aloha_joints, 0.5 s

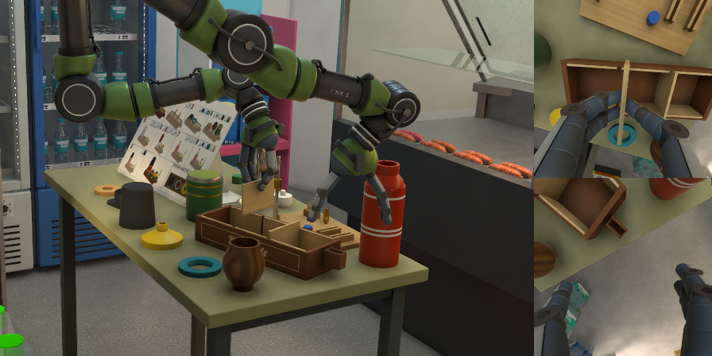R joints -15 51 26 10 -115 16, 629 -58 161, 0 0 -100, 100 0 0, 126, tips 0 -75 146, 12 74 147, -12 74 147. L joints 4 -5 108 32 -78 127, 478 193 149, 1 0 -100, 66 -75 1, 0, tips 0 9 145, 12 -8 147, -12 -8 147. Torso joints 768. Base. Camera 250 -1534 666, 14 95 -28, 99 -13 5
[0.074, -0.085, 1.880, 0.557, -1.355, 2.215, 0.00, 0.000, 0.009, 0.145, 0.012, -0.008, 0.147, -0.012, -0.008, 0.147, -0.258, 0.888, 0.446, 0.182, -2.010, 0.278, 1.00, 0.000, -0.075, 0.146, 0.012, 0.074, 0.147, -0.012, 0.074, 0.147, 0.768, 0.000, 0.000, 0.000]

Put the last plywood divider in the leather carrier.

[0.060, -0.138, 1.892, 0.547, -1.308, 2.229, 0.00, 0.000, -0.004, 0.139, 0.012, 0.003, 0.142, -0.012, 0.003, 0.142, -0.258, 0.887, 0.449, 0.182, -2.011, 0.278, 1.00, 0.000, -0.075, 0.146, 0.012, 0.074, 0.147, -0.012, 0.074, 0.147, 0.768, 0.000, 0.000, 0.000]
